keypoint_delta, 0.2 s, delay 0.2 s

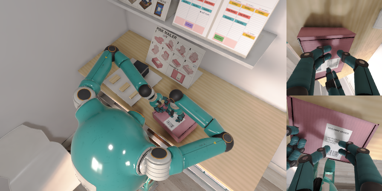R 90 1080 534, 1 100 0, 85 -1 -53, 20, tips 0 -19 146, 12 18 147, -12 18 147. L 31 1085 612, 44 90 6, 68 -37 64, 13, tips 0 16 146, 12 -15 147, -12 -14 147. Base. Camera 1190, -8 84 54, 100 9 0

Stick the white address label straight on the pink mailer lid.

R475511480505499499496499502t500500501i500500500m500500500 L500516502501500495500500497t500500500i500500500m500500500 B500500500
